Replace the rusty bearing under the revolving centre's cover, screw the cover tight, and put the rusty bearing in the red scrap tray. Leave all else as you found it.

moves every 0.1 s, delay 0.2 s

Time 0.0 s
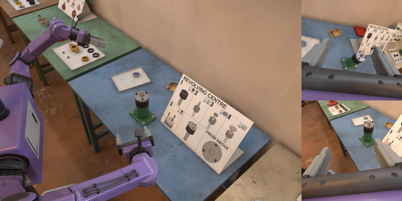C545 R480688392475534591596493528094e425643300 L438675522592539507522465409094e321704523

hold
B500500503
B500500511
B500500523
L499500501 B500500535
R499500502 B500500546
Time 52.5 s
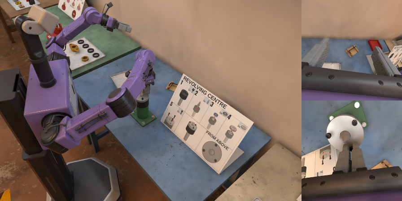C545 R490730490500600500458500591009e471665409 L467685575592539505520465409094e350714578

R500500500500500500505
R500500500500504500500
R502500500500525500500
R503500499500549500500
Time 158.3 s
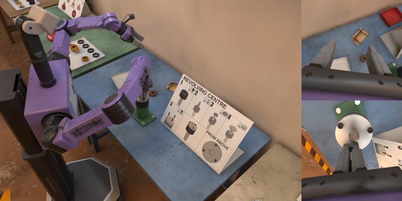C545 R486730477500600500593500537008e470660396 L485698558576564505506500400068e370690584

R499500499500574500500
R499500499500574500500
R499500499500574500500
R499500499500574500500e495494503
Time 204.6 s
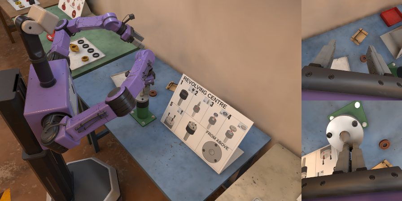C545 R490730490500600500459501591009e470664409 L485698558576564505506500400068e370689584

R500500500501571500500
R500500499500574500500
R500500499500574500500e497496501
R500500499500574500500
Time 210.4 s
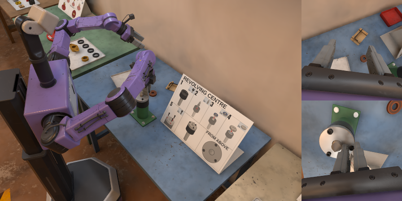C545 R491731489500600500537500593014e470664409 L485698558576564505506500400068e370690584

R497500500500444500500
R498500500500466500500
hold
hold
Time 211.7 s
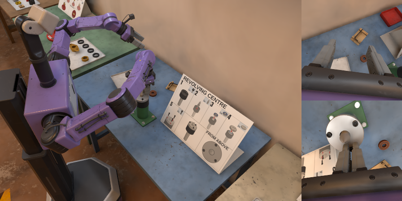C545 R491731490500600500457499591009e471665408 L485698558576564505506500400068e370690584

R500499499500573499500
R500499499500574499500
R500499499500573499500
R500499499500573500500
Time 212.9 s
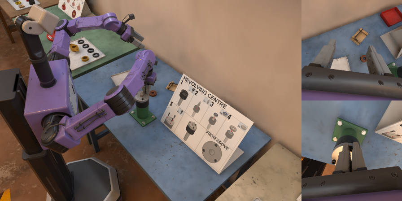C545 R491731490500600500590500457009e469663409 L485698558576564505506500400068e370690584

R500499499499574500500
R500499499499574500500e496494503
R500499499499573500500
R500499499500573499500
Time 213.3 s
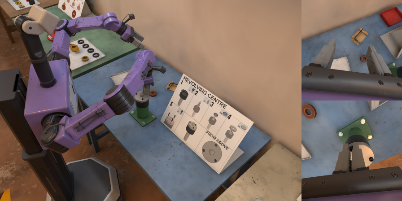C545 R491731490500600500524500403009e469662409 L485698558576564505506500400068e370690584

R500499499500574500500
R499499499500574500500
R499499500500574500500e495494503
R499499500500574500500
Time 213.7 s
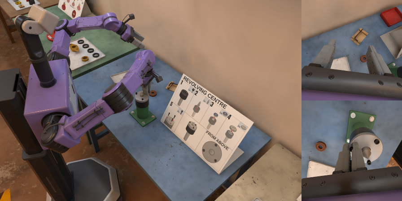C545 R491731490501600500440500420009e468660410 L485698558576564505506500400068e370689584

R499499500500570500500
R500499500500550500500
hold
hold
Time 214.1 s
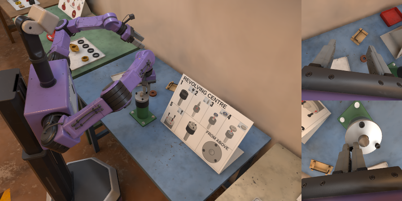C545 R491731490501600500400501495009e466659411 L485698558576564505506500400068e370689584

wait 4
R500499499
hold
hold
R500499499500500500510
R500499499500500500507
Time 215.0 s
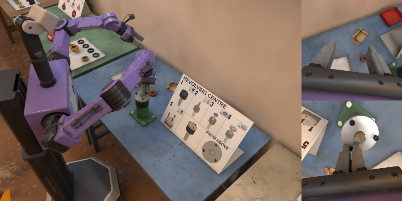C545 R491731490500600500402500517008e466658411 L485698558576564505506500400068e370689584

hold
hold
R499497501500488500500
R499493503500465500500
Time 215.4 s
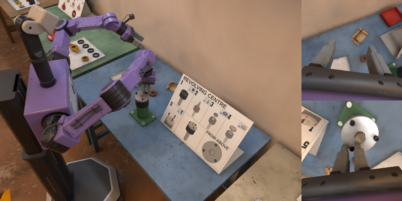C545 R491730489500600500402500517015e466658411 L485698558576564505506500400068e370689584

R499489503500444500500
R499489501500433501500
R500492500500431500500
R500495502500430500500
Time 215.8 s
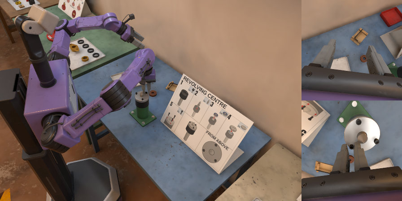C545 R490728490500600500401500485015e466658411 L485698558576564505506500400068e370689584

R499498506500430500500
R495499509499430500500e498502508
R491500510500430500500
R487500510500430500500
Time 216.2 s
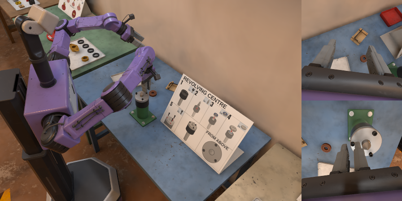C545 R490726491500600500445500416015e467660411 L485698558576564505506500400068e370689584

R483500507500430500500
R481500503500430500500
R480500499500430500500
R481500495500431500500
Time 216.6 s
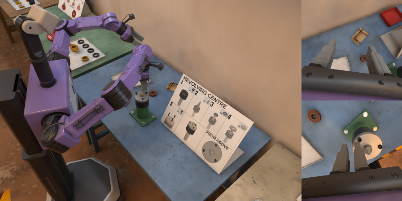C545 R487726494500600500526500403015e466660414 L485698558576564505506500400068e370690584

R483500491500431500500
R486499489500431501500
R490499488500430501500
R494500488500430501500e501497488
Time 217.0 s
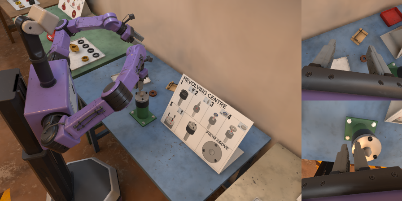C545 R480726493501600500589499455015e467660411 L485698558576564505506500400068e370690584

R496501490500430500500e501498490
R498500492500430500500
R498501495500430500500
R499503496499430500500
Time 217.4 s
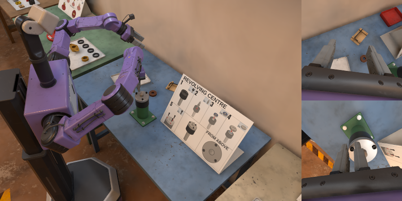C545 R477726489500600500593500537015e468659407 L485698558576564505506500400068e370690584

R499505497499431500500
R500506498500431500500
R500507498500431500500
R503508499500430500500
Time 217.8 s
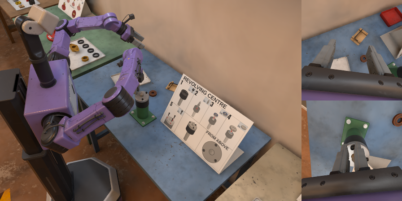C545 R477727488500600500534500594015e469660405 L485698558576564505506500400068e370690584

R504506500499442500500
R503504501499465500500
hold
hold
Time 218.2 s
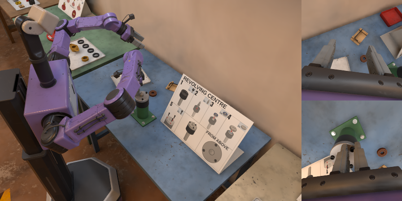C545 R477730487500600500455500589015e470662404 L485698558576564505506500400068e370690584

R502501501
hold
R501500500501500500485
R501500500
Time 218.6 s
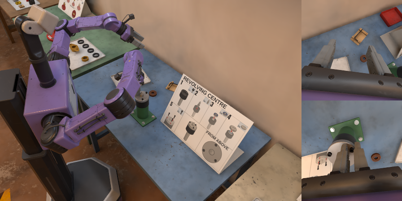C545 R477730487500600499445501583015e470662405 L485698558576564505506500400068e370690584

hold
hold
R501500500500514500500 L500500500
R502501500500537500500
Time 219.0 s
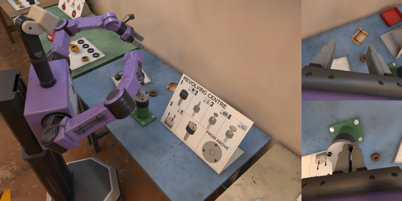C545 R477730487500600500445500583009e470663405 L485698558576564505506500400068e370690584

R502501500500560500500e498497501
R502501500500571500500
R502501500500574500500
R502501500500575500500
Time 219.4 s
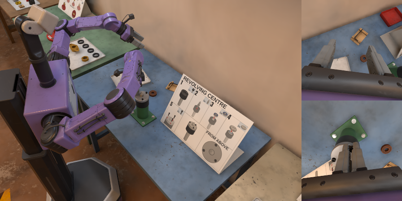C545 R477730488500600500487500599009e470663405 L485698558576564505506500400068e370690584

R502501499500575500500
R502501499500575500500
R502501499500575500500
R502501499500575500500
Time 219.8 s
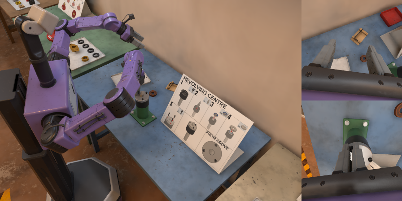C545 R477730488499600500568500573009e470662405 L485698558576564505506500400068e370690584

R502501498499575500500e497495501
R501501498499575500500
R501501498499575500500
R501501498499575500500
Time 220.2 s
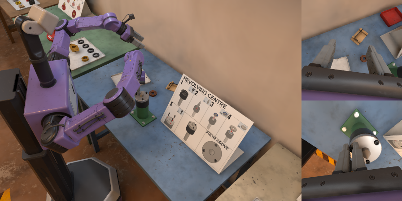C545 R478730488499600501600501493009e469662405 L485698558576564505506500400068e370690584

R500501498499575500500
R500501499499575500500
R500501499499575500500
R500501499499574500500
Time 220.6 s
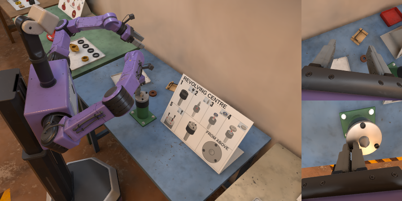C545 R478730488500600501556501417009e469660405 L485698558576564505506500400068e370690584

R500501499500574500500e496494502
R500501499500574500500
R500501500500574500500
R500501500500574500500
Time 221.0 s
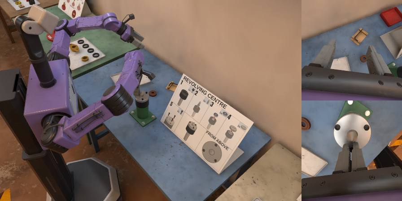C545 R478730488500600500471500404009e468659406 L485698558576564505506500400068e370690584

R500501500500574500500
R500501500500574500500
R500501501500561501500
R501501501500537501500
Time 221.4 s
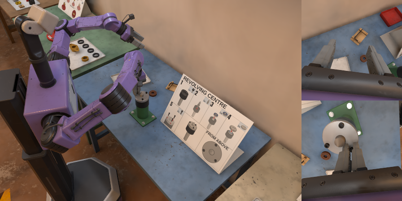C545 R478730487500600500407500463009e466657406 L485698558576564505506500400068e370690584

hold
R501501501
hold
hold
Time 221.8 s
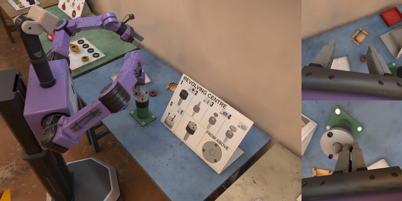C545 R478730487500600500400500506009e466656407 L485698558576564505506500400068e370690584

R501501501500499500510
R501501501500499500505
hold
hold
R500500500500487500500
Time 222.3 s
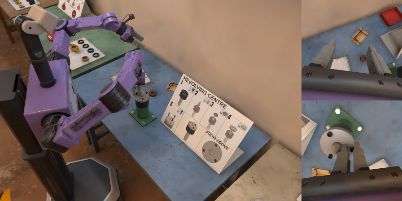C545 R478730488500600500400500505014e466656407 L485698558576564505506500400068e369690584

R499499502500463500500
R498499502500441500500e501502501
R498499502501429500500
R499500500501426500500
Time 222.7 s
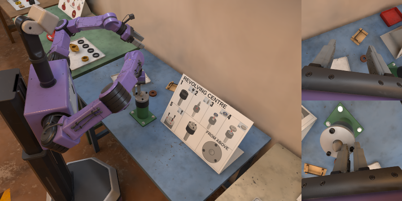C545 R477730488500600500402499481014e466657407 L485698558576564505506500400068e369690584

R499500499500426500500
R499500498500426499500
R499500497500426499500
R499500498500426500500
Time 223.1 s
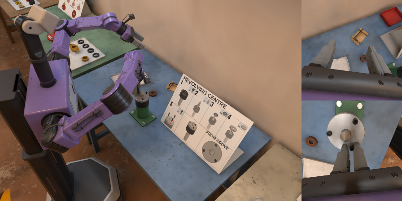C545 R477730488500600500452500412014e467658406 L485698558576564505506500400068e370690584

R500500498500426500500
R501500498500426500500
R502500499500426500500
R502500501500426500500
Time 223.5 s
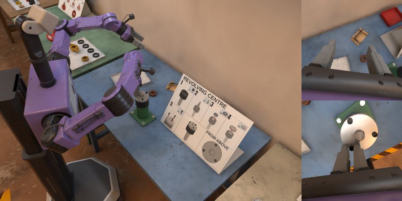C545 R477730487500600500538500408014e468660405 L485698558576564505506500400068e370690584

R502500503500426500500e500501503
R501500504500426500500
R500500503500426500500
R499500501500426500500
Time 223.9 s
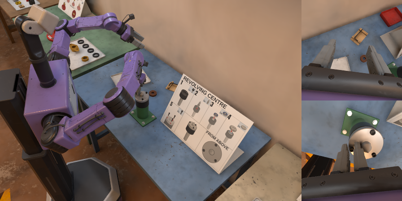C545 R478730488500600500596500472014e469661405 L485698558576564505506500400068e370690584

R498500500500426500500
R499500499500426500500
R498500498500426500500
R499500498500426500500
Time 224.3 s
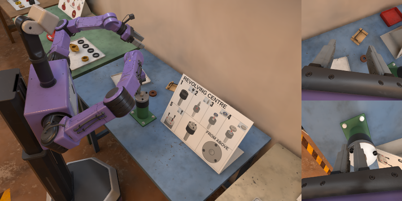C545 R477730488500600500582500557014e469662406 L485698558576564505506500400068e370690584

R499500497500426500500
R501500498500426500500
R502500499500426500500
R503500500500439500500
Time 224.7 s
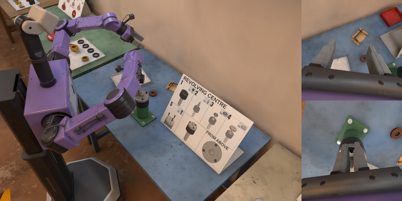C545 R477730488500600500507500600014e470662405 L485698558576564505506500400068e370690584

R502500500499462500500
hold
hold
R502500502
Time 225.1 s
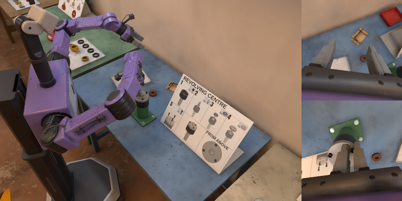C545 R477730487500600500445500583014e471663404 L485698557576564505506500400068e370690584

hold
R502500502501501500486
hold
hold
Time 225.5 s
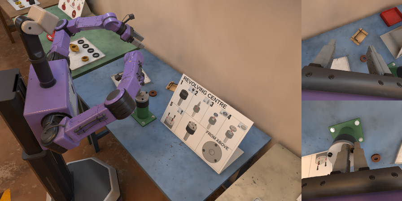C545 R477730487500600499444500583014e470663405 L485698557576564505506500400068e370690584

hold
R502500501500514499500
R503500502500537499500e497496502
R503500502500560499500
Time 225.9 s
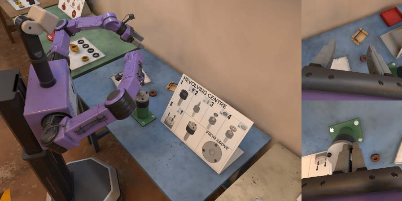C545 R477730487499600500444500583009e471663405 L485698558576564505506500400068e369690584

R503500502500572499500
R503500501500575499500
R503500501501576499500
R503500500501576499500
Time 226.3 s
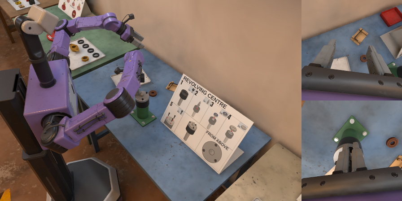C545 R477730488500600500507501600009e470662405 L485698558576564505506500400068e370690584

R503500499501576499500
R502500499500575500500
R502500499500576500500e497495501
R501500498500576500500
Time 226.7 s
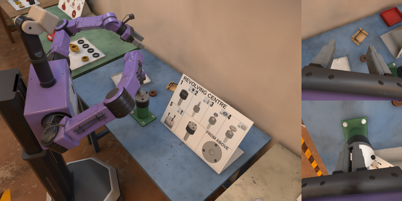C545 R477730488500600501582500557009e470662405 L485698558576564505506500400068e370690584

R501500498500576500500
R500500498500575500500
R500500498499575501500
R499500498499576501500
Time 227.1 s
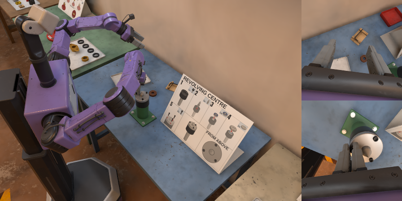C545 R478730488500600501596500471009e469661406 L485698558576564505506500400068e370690584

R499500498500576501500
R498500499500576500500
R498500499500575500500
R498500500499576501500e496494503
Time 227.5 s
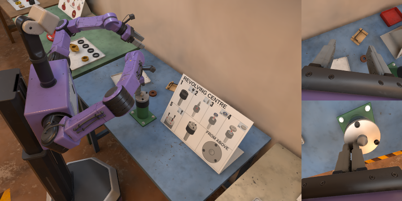C545 R478730488500600501537501407009e469660406 L486698558576565505506500400068e370690584

R498500500500576501500
R498500501500576501500
R498500501500575500500
R498500501500575501500
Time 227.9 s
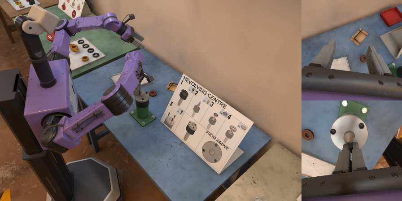C545 R478730488500600500450500413009e468659406 L486698557576564505506500400068e370689584

R499500502500575500500
R499500502500562500500
R500500502500538500500
R500500502501516500500
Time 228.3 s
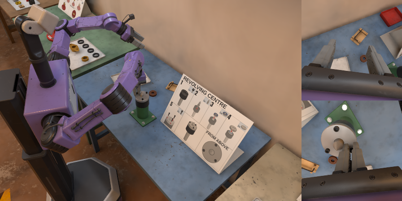C545 R478731487500600500401500484009e467657406 L485698557576564505506500400068e370689584

hold
hold
hold
R500500502500501500510
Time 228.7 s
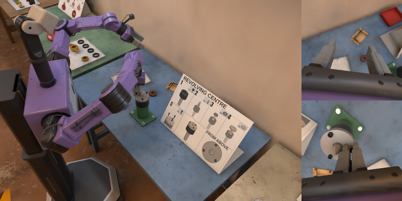C545 R478731488500600500400500506009e466657407 L485698557576564505506500400068e369689584

R500500502500501500505
hold
R501500500
R500500500501487500500e499499500
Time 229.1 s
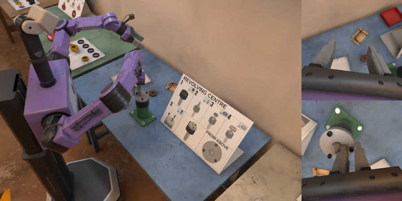C545 R478730488500600500400500506014e466657407 L485698558576564505506500400068e369689584

R499500501500463500500
R499499502500440500500
R498499502500429500500
R499500500500426500500
